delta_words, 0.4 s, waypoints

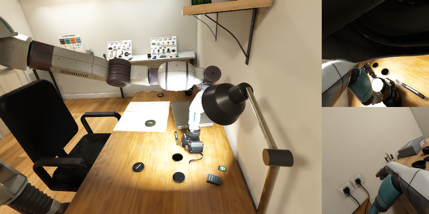R -95 431 -129, 83 35 43, 51 -17 -84, 119, tips 21 -14 152, 30 130 154, 6 130 155. L 122 481 685, -12 99 -2, 44 7 90, 32, tips 21 -22 153, 22 -94 155, 9 -55 93. Base. Camera 1348, -4 47 88, 100 9 0

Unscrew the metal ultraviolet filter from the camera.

R right 0i500500500 L down 2 ccw 4 close 17t500490499i501512499m500500496 B500500500
